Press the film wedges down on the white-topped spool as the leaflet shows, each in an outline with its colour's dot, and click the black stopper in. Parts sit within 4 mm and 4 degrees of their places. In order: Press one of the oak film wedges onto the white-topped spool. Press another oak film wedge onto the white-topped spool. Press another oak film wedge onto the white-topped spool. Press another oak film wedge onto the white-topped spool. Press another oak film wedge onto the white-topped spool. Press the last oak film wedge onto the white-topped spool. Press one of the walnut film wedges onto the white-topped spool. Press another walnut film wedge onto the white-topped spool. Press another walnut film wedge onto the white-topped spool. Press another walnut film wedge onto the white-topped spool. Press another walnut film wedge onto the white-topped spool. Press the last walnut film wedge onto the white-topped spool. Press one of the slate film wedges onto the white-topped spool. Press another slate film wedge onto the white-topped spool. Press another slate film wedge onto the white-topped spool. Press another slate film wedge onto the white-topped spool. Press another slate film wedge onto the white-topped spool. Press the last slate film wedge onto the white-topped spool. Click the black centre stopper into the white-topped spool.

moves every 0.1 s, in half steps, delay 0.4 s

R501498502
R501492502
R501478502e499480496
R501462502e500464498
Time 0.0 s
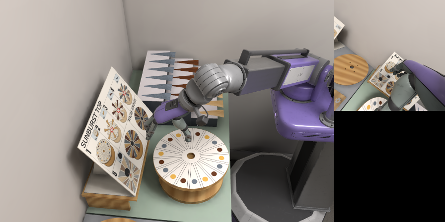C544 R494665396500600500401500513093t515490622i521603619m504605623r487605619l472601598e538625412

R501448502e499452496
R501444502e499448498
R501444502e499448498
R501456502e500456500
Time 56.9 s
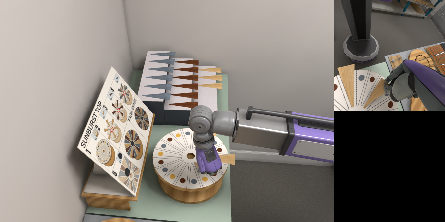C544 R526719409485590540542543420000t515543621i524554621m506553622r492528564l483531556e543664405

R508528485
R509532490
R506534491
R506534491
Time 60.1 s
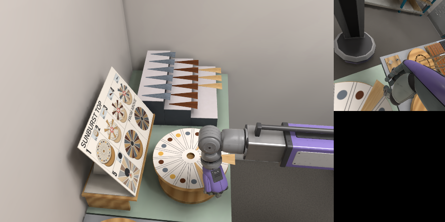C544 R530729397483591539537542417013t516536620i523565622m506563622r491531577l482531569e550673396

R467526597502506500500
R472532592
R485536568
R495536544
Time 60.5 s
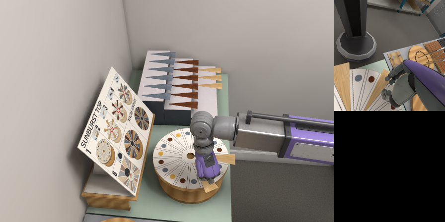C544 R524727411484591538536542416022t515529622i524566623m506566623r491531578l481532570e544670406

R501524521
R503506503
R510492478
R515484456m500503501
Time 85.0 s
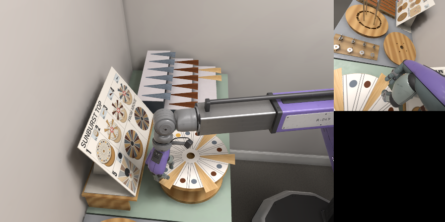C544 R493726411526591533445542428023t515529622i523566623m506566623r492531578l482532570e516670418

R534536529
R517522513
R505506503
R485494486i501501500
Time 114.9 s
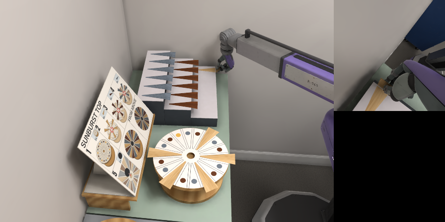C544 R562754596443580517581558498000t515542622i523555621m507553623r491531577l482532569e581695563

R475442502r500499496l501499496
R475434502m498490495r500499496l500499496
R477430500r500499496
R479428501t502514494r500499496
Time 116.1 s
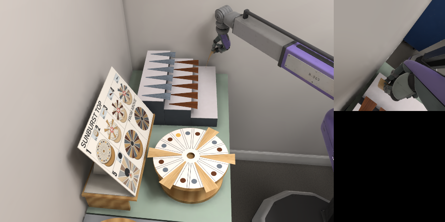C544 R555724597443580518581559498000t516542622i524554621m507552623r492528566l483531557e574670564

R472440474500492500500
R459424444500478498500
R453428418501464496500
R451434394501454496500
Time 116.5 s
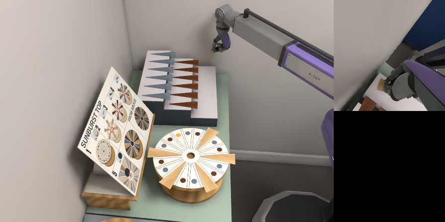C544 R555723597443580518581559498000t516542622i524554621m507552623r492528565l483531556e575669564

R453446385501450496500
R456458379503446497500
R459466376503444497500
R460472374503440495500
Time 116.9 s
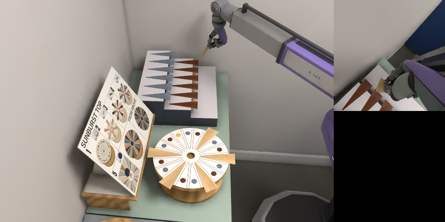C544 R546709584442581508581557512000t516542622i524554621m507552623r492528565l483531556e569658556

R460476374503438497500
R460480372503436497500
R462482373505438497500
R462486373505438497500
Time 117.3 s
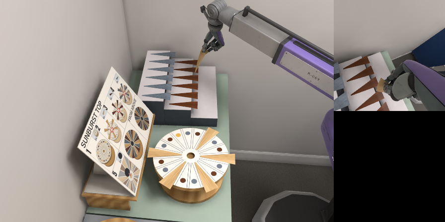C544 R537701559445583488572554543000t516542622i524554621m507552623r492528565l483531556e564650535

R460488372504436499500
R461492368504436499500
R463494371504438501500
R463496371504440501500
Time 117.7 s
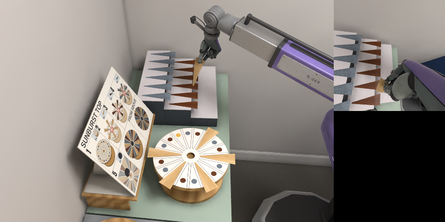C544 R530698533457585470549550572000t516542622i524554621m507552623r492528565l483531556e561647514

R463498369504440501500
R463502369504442501500
R463504369503444503500
R464508367503448503500
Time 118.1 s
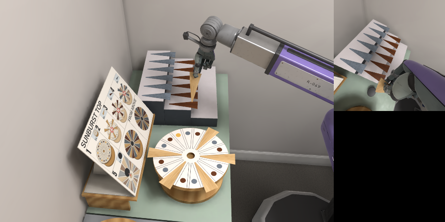C544 R522697506474587458513546588000t516542622i524554621m507552623r492528565l483531556e557646493

R465514369501452504500
R467520378501460502500
R469526395500468502500
R476534424500482502500
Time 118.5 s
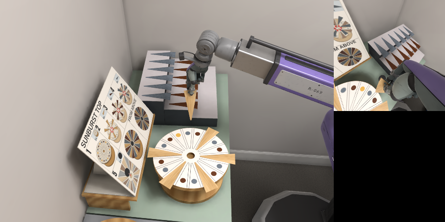C544 R515697479492589454478543587000t516542622i524554621m507552623r492528565l483531556e553647473

R480542456
R485542494
R485540525
R485536542
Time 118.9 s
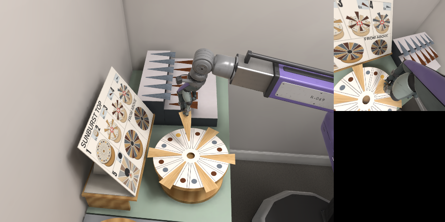C544 R509702456503589455455541579000t516542622i524554621m507552623r492528565l483531556e549651455

R485534544
R485532542
R486530538
R491522529
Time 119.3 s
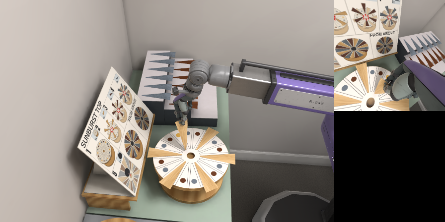C544 R506711455503589455454541579000t516542622i524554621m507552623r492528565l483531556e545658453

R495516519
hold
hold
R502498500
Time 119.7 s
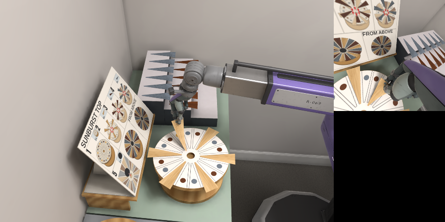C544 R502717463503589454454542578000t516542622i524554621m507552623r492528565l483531556e542663460

hold
hold
Rt502513495m498489495r500501498
hold
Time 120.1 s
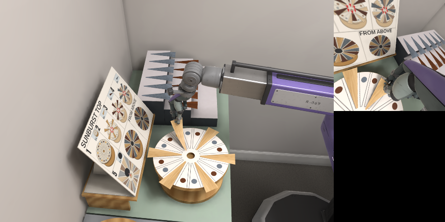C544 R502719465503589455454541579000t516542622i524554621m507552623r492528565l483531556e541665462

R503498503
Rt503514494m499491495
R503498503
hold
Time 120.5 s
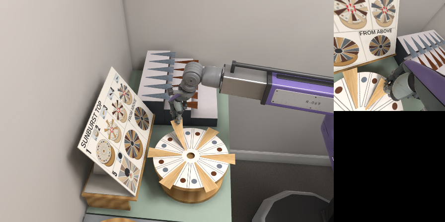C544 R502719465503589455454541579000t515542622i524554621m506551623r492528564l483531556e541665462

hold
R499508510500496500500
R499518520500494498500
R496526524
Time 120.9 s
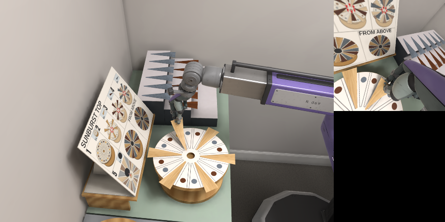C544 R502719465503589455454541579000t516542622i524554621m506551623r493529564l483531556e541665462

R495528521500498500500
R496530517
R497530514
R498532510
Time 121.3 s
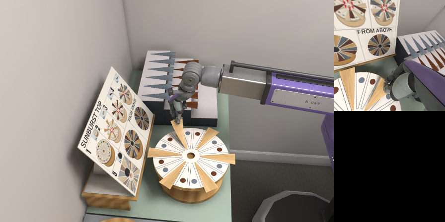C544 R502721467505589455452542577000t516542622i524554621m506551623r493529564l483531556e541667464

R498536508
R498536510
R498534510t501511496i499495499m500494497
R499522506t500504499i500499500m500498499r500500499
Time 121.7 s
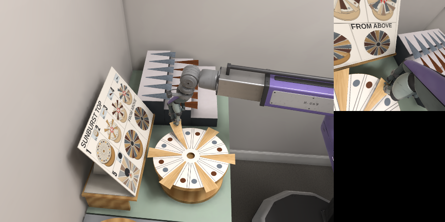C544 R501728470505589455452542577000t516542622i524554621m506551623r493529564l483531556e539672467

Rt500499500i500501500m499500500r500500499l501500500
Rm500501500r499500500l499500500
Rt500499499i500501500r499500500l499500500
Ri500501501m500501500r500500499l500500501
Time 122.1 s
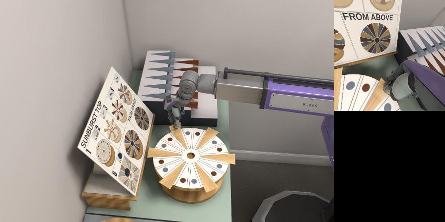C544 R500735472505589455452542577000t516542622i524554621m506551623r493529564l483531556e538678468

Rt501497500i500503501m500504500r501500500l501500500
Rt500494500i500507501m500510499r500500503l501500504
Rt500491500i500510501m500515499l500500505
Rt499492500i500510501m500516499r499501509l500501509
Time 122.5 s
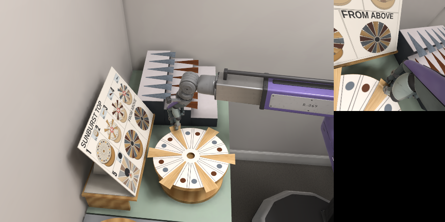C544 R500735472505589455452542577000t515539622i524555621m506552623r492529564l482531556e538679468

Ri500509500m500507500l500500506
Rm500500501r499501504l500500506
R500502502i500505499m500497501r500501503l500500504
R499516506i501503500r500501503
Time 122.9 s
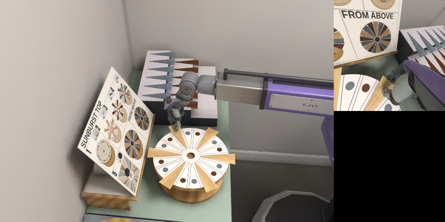C544 R500735472505589455452542577017t515532622i523563623m506564622r492529568l483531560e538679468

R500528508i500498500r500501503l500501502
R500522506i500495501l500501502
R499508506500500498500l500501502
R492496515504504491500t500503500i500501500m500499500l500501502
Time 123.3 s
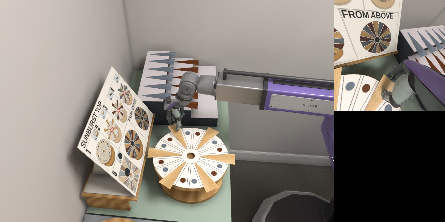C544 R500736472505589455452541577025t515529622i523571622m506567623r492530575l482531567e538679468

R485486525508506484500t501509498i500498499m500496499r500500498l500501500
R486462523512506478500t500502500m501500500r499500500l500501501
R493442511512502478500i500498500m500501500
R501438494508500485500r500500501
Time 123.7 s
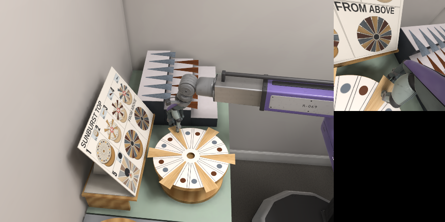C544 R499739474506589455452542577026t515526623i524567623m506566623r492531578l482532569e537682470

R509446482t500498500
R518466461
R528486437
R538504417500506500500r500500499
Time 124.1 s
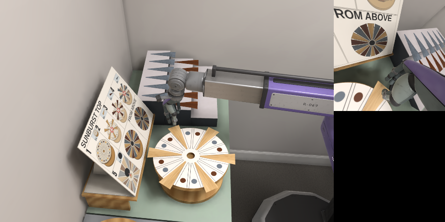C544 R497731477517591461461542582021t515530622i524566623m506566623r491531578l482532570e528676470

R543516406500510500500
R539526405
R531532409498502500500
R519536433
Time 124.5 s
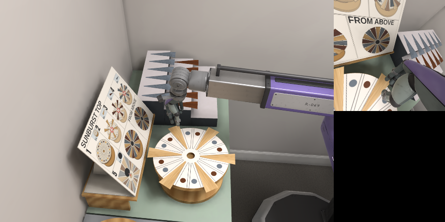C544 R501726468518591462461542582022t515529622i524566623m506566623r491531579l482533570e530670463

R509534457
R503524480
R500506498
R494492525
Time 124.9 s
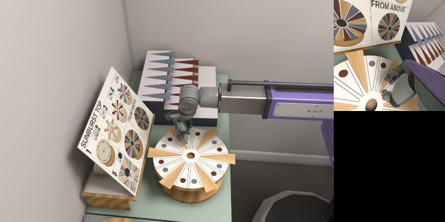C544 R508732449516591461465542584022t515529622i524566623m506566623r491531578l482533570e538674446

R488484547i501502500
R490494539
R497510518
R501514504
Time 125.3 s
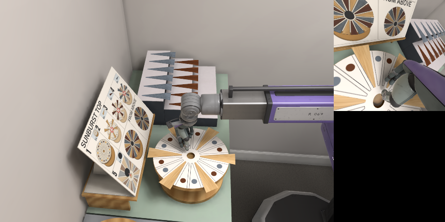C544 R508735446516591461465542584021t515529622i523564623m506565622r491531578l482533570e538678442

R501502504
R498492524i500502501
R493484542m501502501
R494494538
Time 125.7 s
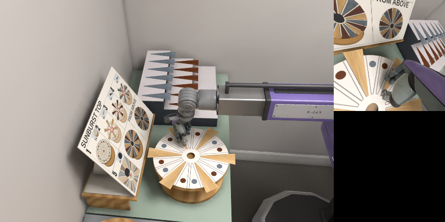C544 R506735452516591461465542583021t515529622i524565623m506565622r491531578l482533570e536677447

R500510516
R501514502
R501504502
R496494517i500503500m499501500
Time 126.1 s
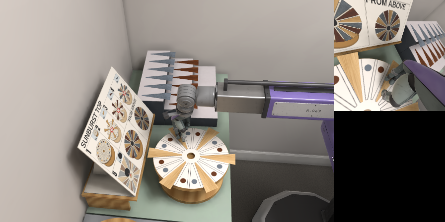C544 R505734457516591461465543583023t515529622i524567623m506566623r491531578l482533570e535677451

R490486532
R490494531
R497510514i500499500
R501514502
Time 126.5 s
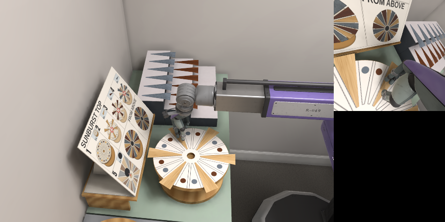C544 R505735459516591461465542584021t515529622i524564623m507565623r491531578l482533570e535678453

hold
Rm501500500
hold
R503504497i500503500
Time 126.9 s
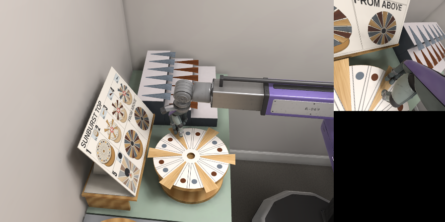C544 R503735463516591461465542584022t515529622i524565623m506566623r491531578l482533570e533677457

R510496509498510500500i500504500m500502501
R521482530494528499500i500505500
R537474557490552498500
R551478577486578498500i500501500
R557490585483596502500i500498500
R555498582483604504500i500498500
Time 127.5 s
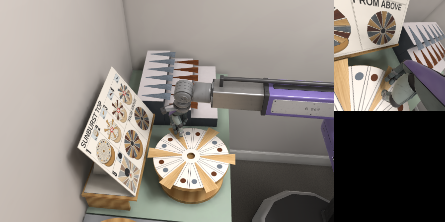C544 R503735464515591461467542584022t515529622i524565623m507566623r491531578l482533570e533677457

R553502575483604508500
R554506572485604511500
R554510570487604511500
R553514567490604514500
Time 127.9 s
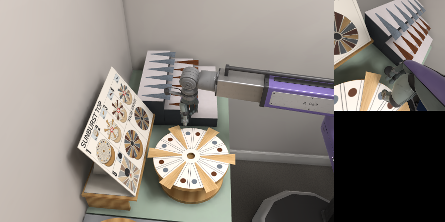C544 R511731477493586450509550586024t515529622i524568623m506567623r491531578l482533570e540674470

R551518569494602515500
R552522573496600516500
R546524572498582514500
R536528561500552508500
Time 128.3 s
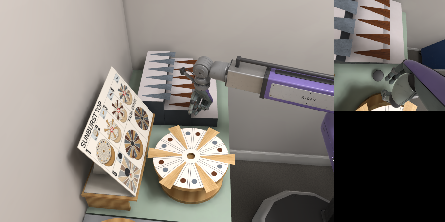C544 R520732492453579461558561554023t515529622i524567623m506567623r491531578l482533570e553676484

R522526543501524502500
R510520525
R503512511
R501504502
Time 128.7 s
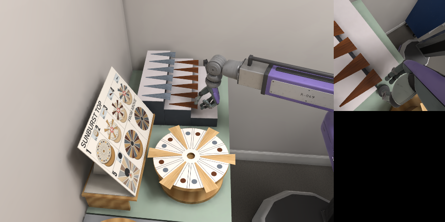C544 R529737508430572498571570506023t515529622i524567623m506567623r491531578l482533570e566680491

hold
hold
hold
hold
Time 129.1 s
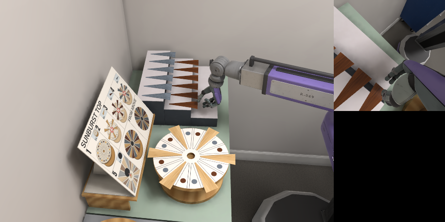C544 R532741514430571506571571499023t515529622i524567623m506567623r491531578l482533570e568684494

R489510501
R478520505m500499500
R470518505501502502500
R472508503t500502500i500499500m500497499
R479498501500500500500t500501499m500498499
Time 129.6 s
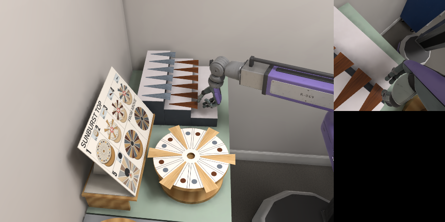C544 R532741514430571506571570499023t515529622i524567623m506567623r491531578l482533570e568684494

R485492500t500506499i500498500m500496499r500500498l501500500
R492488500t500501500i500499500m500499500r500500499l500500501
R496488501t500503501i500497500m500496501l500500501
Rt500502501i500496500
